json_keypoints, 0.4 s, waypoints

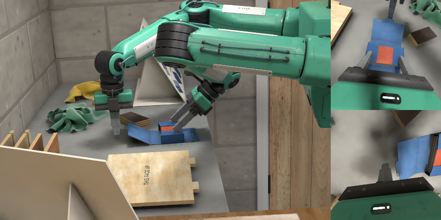R 697 -18 34, 0 0 -100, -98 -19 0, 0. L 519 -55 43, 73 14 -67, 19 -98 0, 79. Base. Camera 322 1517 582, 14 -94 -30, -99 -12 -6
{"right": {"points": [697.1, -17.7, 154.1, 706.9, -15.7, 34.1, 687.3, -19.6, 34.1]}, "left": {"points": [431.8, -72.0, 124.0, 528.2, -104.1, 43.0, 509.6, -6.4, 43.2]}, "base": [0.0, 0.0, 0.000]}

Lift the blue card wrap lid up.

{"right": {"points": [674.8, -21.3, 148.8, 664.3, -23.5, 28.9, 644.9, -27.4, 32.3]}, "left": {"points": [433.3, -71.8, 119.5, 528.3, -103.3, 36.6, 509.8, -5.6, 38.0]}}
